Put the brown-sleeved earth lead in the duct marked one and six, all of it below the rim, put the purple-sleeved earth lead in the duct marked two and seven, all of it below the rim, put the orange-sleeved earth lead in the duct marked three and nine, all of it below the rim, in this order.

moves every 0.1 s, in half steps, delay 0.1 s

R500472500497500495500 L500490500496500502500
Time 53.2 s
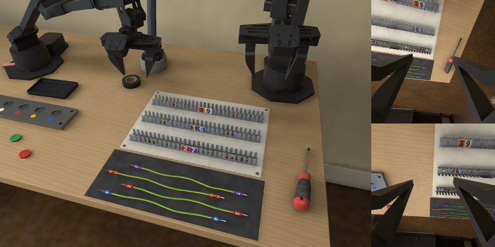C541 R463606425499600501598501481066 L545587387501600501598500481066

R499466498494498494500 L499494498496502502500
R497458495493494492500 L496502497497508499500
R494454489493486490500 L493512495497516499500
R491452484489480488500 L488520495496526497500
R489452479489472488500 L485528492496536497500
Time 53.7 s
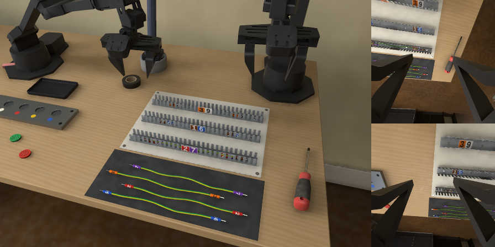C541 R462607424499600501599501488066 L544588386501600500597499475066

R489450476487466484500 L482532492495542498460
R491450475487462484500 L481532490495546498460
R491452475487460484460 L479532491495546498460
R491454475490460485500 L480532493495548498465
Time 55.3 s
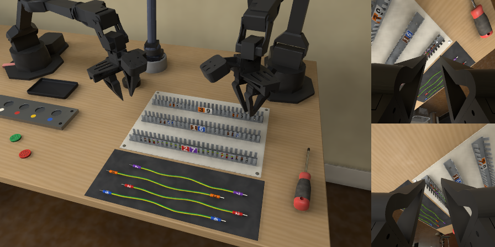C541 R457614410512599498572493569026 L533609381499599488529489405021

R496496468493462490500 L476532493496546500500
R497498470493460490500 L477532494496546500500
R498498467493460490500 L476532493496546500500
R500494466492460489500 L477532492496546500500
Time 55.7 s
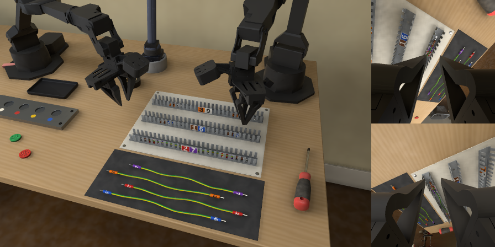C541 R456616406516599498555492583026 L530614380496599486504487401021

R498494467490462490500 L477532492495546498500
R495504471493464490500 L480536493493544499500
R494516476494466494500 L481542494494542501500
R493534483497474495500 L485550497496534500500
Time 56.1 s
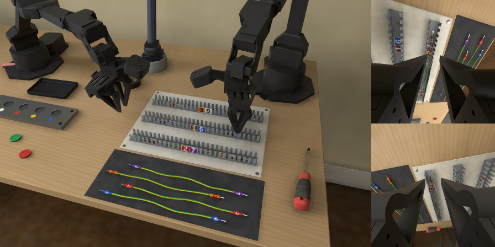C541 R455618402519598500535493593026 L527620378494599485480484403021

R494548489498482496500 L489556497
R495548496 L495552498498510501500
R496540497 L496542497
R499524498 L499528498498502501500
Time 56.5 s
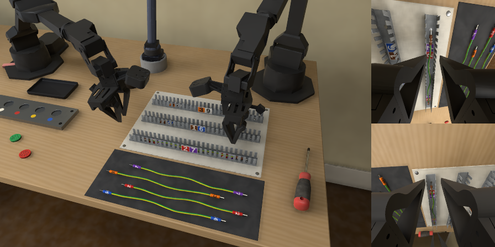C541 R455626401520598501528493596026 L526628378493599485471483406021

R501512497 L499518498
hold
hold
R501496497
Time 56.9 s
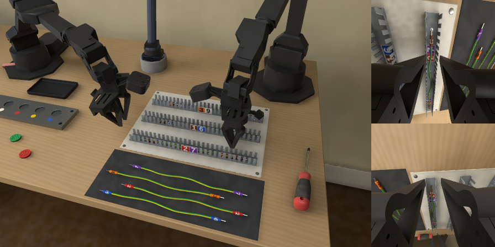C541 R455629401520598501528493596026 L526630378492598484471483406021

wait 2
L498504501500500500500
L497512504
L498526505502498499500
L497540506
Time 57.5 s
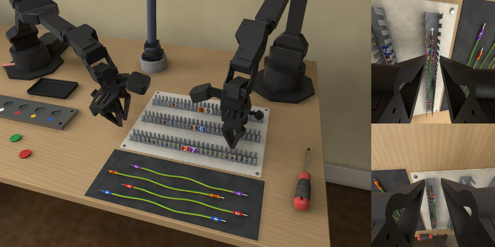C541 R455629401520598501528493596026 L526631378493599485471483406021

L497546506
L497544504
L498534501
L497524499498500501487
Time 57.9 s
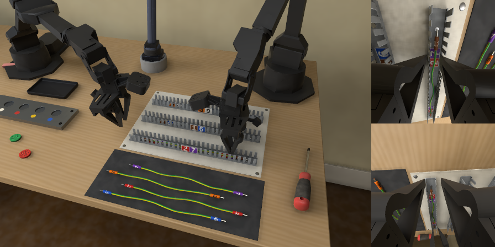C541 R455629401520598501528493596026 L526638379493599486471484405021

L498512496502500499500
R501492497499500498500 L498502496506500499500
L498496492509500500500
L498494492512500498500
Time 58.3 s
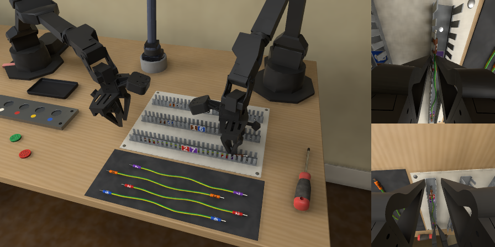C541 R455629401520598501528493596026 L526640380494599488471487405008

L498494492512500498500
L500494491510500497500
L501488490504500500500
L508480489499500503500
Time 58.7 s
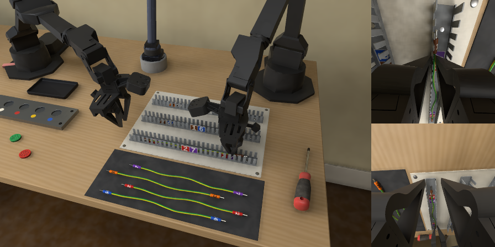C541 R455629401520598501528493596026 L526640380496600495471494405007

L517476484495500503500
L526472481493500504500
L541472475
L556470472491498505500
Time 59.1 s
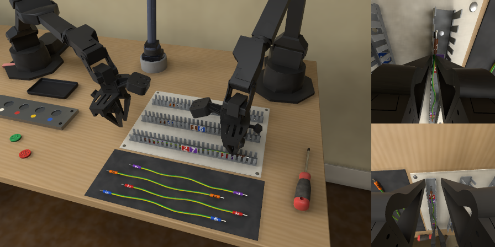C541 R455629401520598501528493596026 L529640379496600496470495405006

L562472471
L565472469
L562480471497498506500
L556488472507500508500
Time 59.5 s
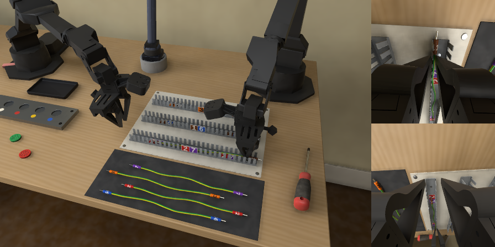C541 R455629401520598501528493596026 L538639376495600496470495405006

L548492476512500509500
L539494479513498507500
L524502485510498506500
L512506493506498503500
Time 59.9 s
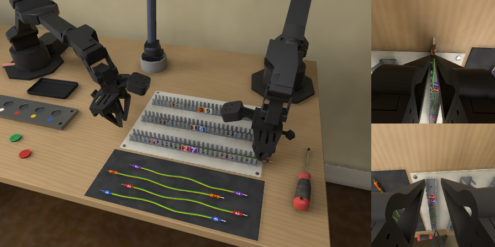C541 R455629401520598501528493596026 L545639374492600502470500405006

L507506496
hold
L503502496
L503502496500500500495
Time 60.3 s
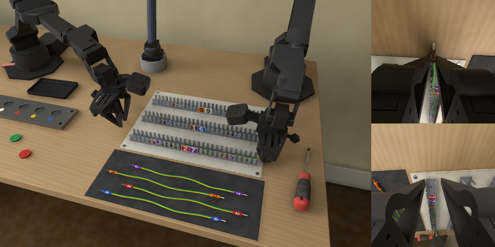C541 R455629401520598501528493596026 L546640374491599504470501405006

hold
hold
hold
hold
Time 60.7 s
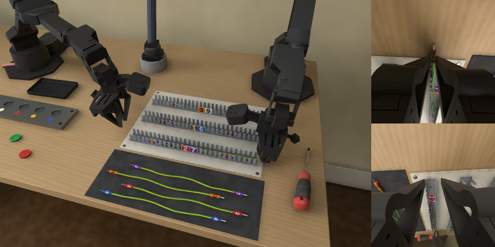C541 R455629401520598501528493596026 L546640374491599504470501405005

hold
L502478487496498500500
L498456479494498501500
L480434476492498502500
L457422480490500503500
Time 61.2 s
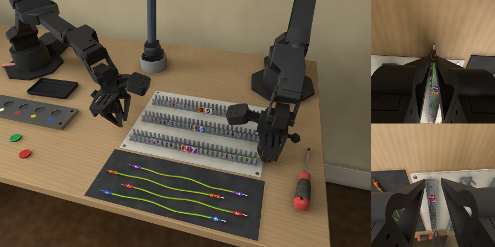C541 R455629401520598501528493596026 L546639373491600505471502404005

L428438493492502502500
L405464508494502501500
L391484518
L388494524496502502500
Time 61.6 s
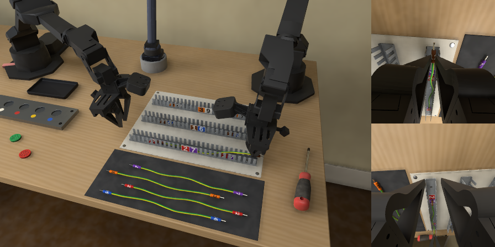C541 R455629401520598501528493596026 L535634374491600504472501404005

L393498526
L402496525498502501500
L417494520498502501500
L432492516
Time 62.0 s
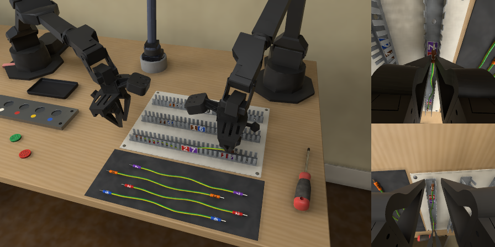C541 R454629401520598501528493596026 L520635379492600504471501404005

L450492509
L464490506498502501500
L478490501
hold
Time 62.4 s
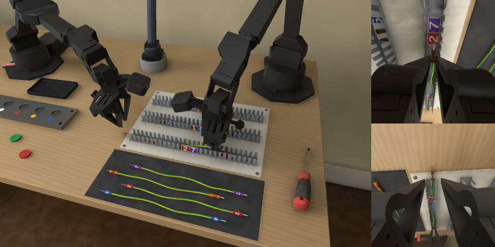C541 R454629401520598501528493596026 L514635381492600505471502404005

hold
hold
R509496495495502498500
R518506495491502500500
R519526494489504501500
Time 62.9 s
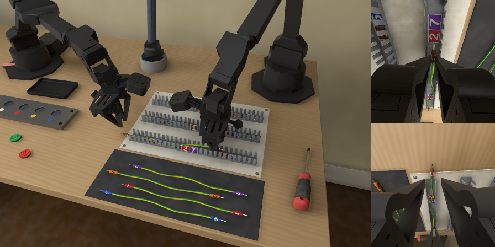C541 R455629401520598501528494596026 L514635381492600505470502404005

R519542497489502501500
R512544498
R507540501
R505528502
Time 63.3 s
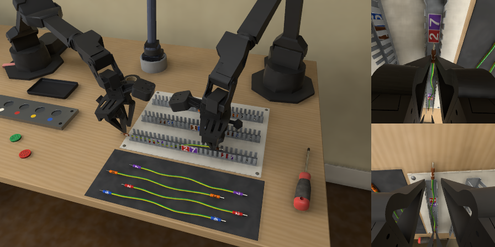C541 R457636400519598496529498596026 L514635381492600505470502405005

R504516500498498496500
hold
hold
R504498498499500498474
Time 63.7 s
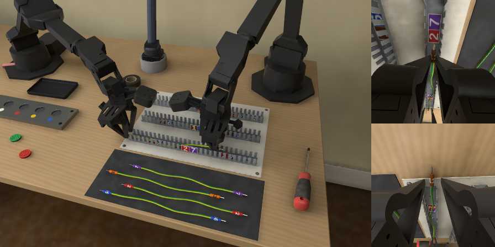C541 R457640401519598496529498596026 L514635381492600505470502405005

hold
hold
hold
hold
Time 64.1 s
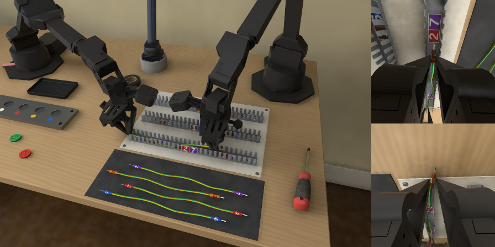C541 R457640401519598497529498596006 L514635381492600505470502405005

hold
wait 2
R506454490493500495500 L491474491495500503500
R509412488491502491500 L492458489492500507500
R509374486490504490500 L492438489490502507500
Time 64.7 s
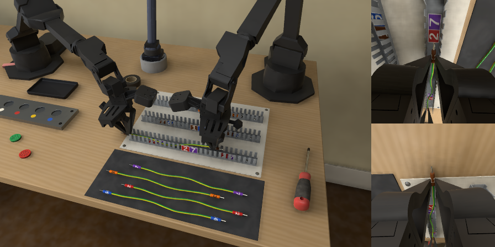C541 R457639401519598497529498596005 L514634381492600505470502404005

R510340490488506486500 L500418491
R524324503486506483500 L522402506490504507500
R540332524 L549402524491504505500
R565380544490502485500 L577422545492502502500
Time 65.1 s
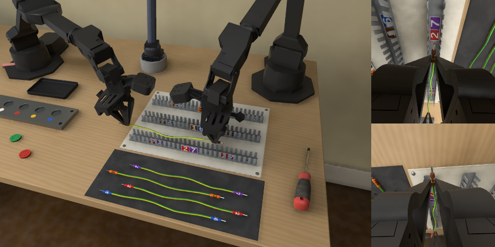C541 R458626402521598495532498595005 L516626382491600504469501405005

R582430560493498490500 L593448559493500499500
R589462563493496492500 L597472561493498499500
R581486558 L591490555493496499500
R560522545499496498500 L573512542495496498500
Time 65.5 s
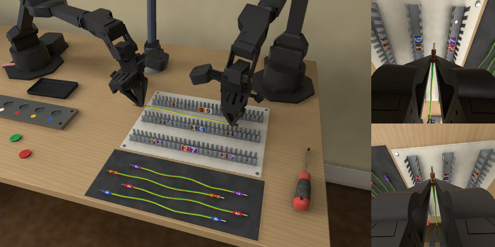C541 R471621411524597493531499595005 L530623392493600503469501405005

R540538528 L552528529496496497500
R522536511500498500500 L534532513
R510528501 L522528504497498499500
R502518499 L514518497
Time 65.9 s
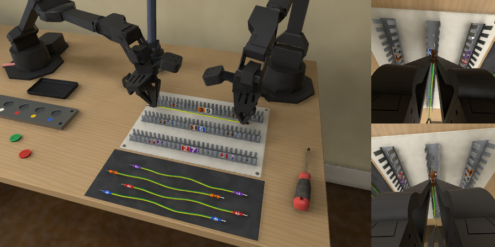C541 R476628415524597495529498596005 L535629397494600503470501405005

R501508497 L511512494
R499504498
hold
L509502495
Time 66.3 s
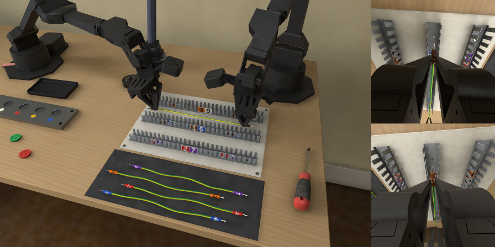C541 R476629415524597494529498596005 L536630396494600503470501405005

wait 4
R499498494499500498500 L507508496499498498500
R501502488500500496500 L508516498498498496500
R496518488501500497500 L506526499
R490532490504500500500 L504532500498498496500
